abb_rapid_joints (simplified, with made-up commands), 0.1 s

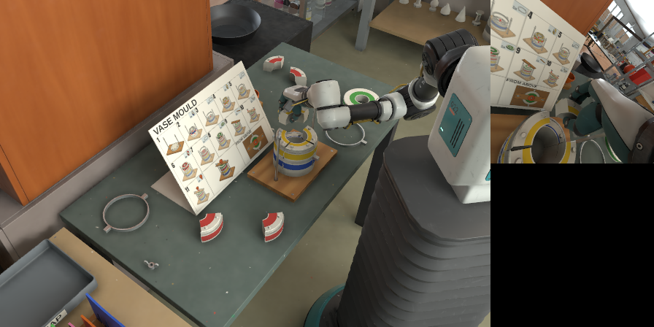R joints -19 32 127 -18 -98 80, 304 -444 175, 7 -17 -98, 34 -92 19, 22, tips 15 28 124, 24 66 125, 6 65 125, -10 43 56, -22 42 51. Torso joints 444. Base. Camera 600 668 1148, -10 -68 -72, -99 14 0
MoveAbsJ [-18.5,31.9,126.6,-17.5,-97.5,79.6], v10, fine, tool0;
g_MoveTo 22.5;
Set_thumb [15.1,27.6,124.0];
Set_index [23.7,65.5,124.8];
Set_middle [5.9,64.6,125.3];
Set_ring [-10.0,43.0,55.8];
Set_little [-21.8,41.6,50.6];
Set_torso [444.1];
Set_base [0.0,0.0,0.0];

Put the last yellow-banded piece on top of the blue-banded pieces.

MoveAbsJ [-19.0,31.7,126.3,-17.6,-96.8,79.8], v50, fine, tool0;
g_MoveTo 7.7;
Set_thumb [17.3,45.1,118.5];
Set_index [22.8,58.6,122.9];
Set_middle [5.5,55.7,122.0];
Set_ring [-10.1,43.2,55.6];
Set_little [-21.4,41.7,50.5];
